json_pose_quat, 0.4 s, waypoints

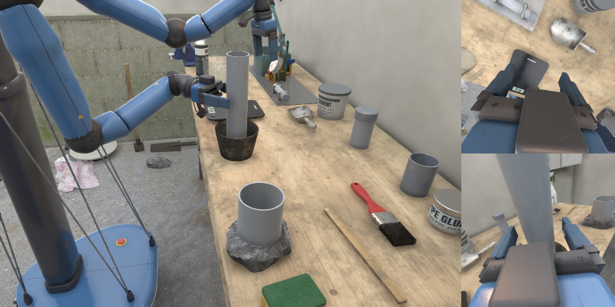R 546 -131 181, 75 -67 0, -67 -75 1, 94. L 717 170 222, 15 -1 -99, 27 -96 5, 94. Camera 377 -1004 521, 15 85 -51, 98 -17 1
{"right": {"position": [0.546, -0.131, 0.181], "rotation": [0.254, 0.661, -0.250, 0.660], "gripper": 0.094}, "left": {"position": [0.717, 0.170, 0.222], "rotation": [0.017, 0.988, 0.138, 0.073], "gripper": 0.094}}

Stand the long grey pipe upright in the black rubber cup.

{"right": {"position": [0.494, -0.084, 0.189], "rotation": [0.254, 0.660, -0.250, 0.661]}}
